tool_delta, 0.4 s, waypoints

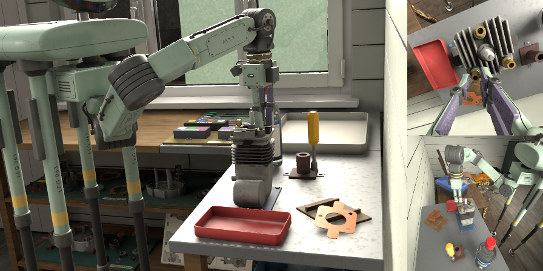R 128 301 1237, 0 100 0, 63 0 78, 19. Base. Camera 536, -2 26 97, 100 8 0

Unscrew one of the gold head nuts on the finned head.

R502496500500500602500 B500500500
